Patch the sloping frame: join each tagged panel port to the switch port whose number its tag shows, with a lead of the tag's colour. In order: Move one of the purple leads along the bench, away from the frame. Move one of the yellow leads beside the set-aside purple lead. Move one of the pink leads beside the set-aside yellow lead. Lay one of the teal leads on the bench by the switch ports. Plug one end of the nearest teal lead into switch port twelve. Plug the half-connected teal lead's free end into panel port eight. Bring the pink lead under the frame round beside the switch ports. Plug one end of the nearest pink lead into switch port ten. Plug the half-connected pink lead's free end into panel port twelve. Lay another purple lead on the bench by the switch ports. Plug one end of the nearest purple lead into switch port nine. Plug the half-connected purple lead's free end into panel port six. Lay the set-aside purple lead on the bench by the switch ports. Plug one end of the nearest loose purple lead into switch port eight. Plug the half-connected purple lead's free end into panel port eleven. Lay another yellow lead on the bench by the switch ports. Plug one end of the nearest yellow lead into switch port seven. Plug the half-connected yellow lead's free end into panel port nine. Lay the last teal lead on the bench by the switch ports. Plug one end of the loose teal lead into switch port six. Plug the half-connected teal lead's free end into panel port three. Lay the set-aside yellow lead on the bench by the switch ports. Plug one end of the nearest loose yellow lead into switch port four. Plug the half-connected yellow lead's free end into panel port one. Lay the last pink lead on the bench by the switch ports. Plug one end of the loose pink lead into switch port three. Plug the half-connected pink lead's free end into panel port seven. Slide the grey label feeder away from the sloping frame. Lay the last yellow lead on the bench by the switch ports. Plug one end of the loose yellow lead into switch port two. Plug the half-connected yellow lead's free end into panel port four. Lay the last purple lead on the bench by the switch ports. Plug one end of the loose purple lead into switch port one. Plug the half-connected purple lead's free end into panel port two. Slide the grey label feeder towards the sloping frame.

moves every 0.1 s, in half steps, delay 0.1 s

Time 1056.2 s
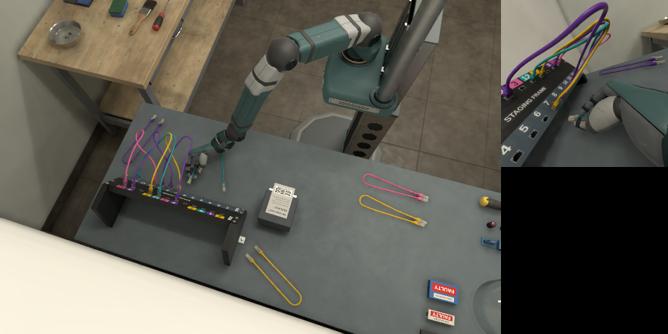C568 R431803364468540414406502535001t516536625i516559626m507544564e516710424

R480500509
hold
hold
hold
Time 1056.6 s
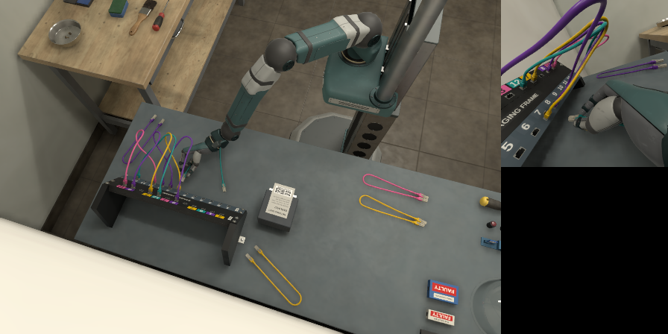C568 R425803366466540415407501538001t516536625i516559626m507544564e514712425

B496500500
B483500500
B467500500
R506494499500500500500 B455500501
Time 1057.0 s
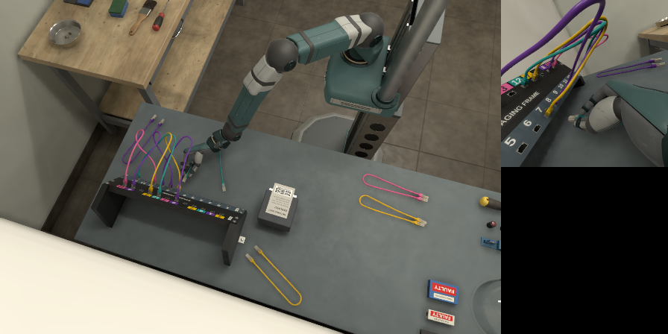C568 R428803365466540415407501538001t516536625i516559626m507544564e517712425

B454500501
B463500500
B480500500
hold
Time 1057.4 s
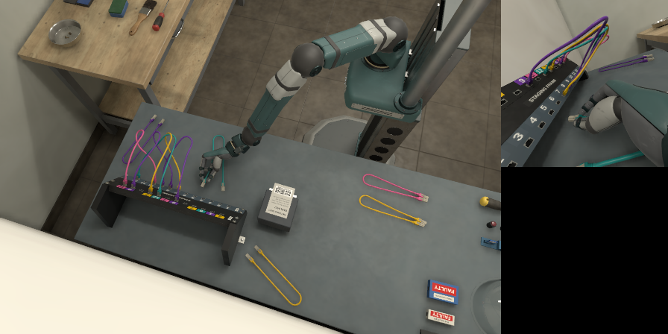C568 R444802360466540415407501538001t516536625i516559626m507544564e534712419

hold
hold
hold
hold
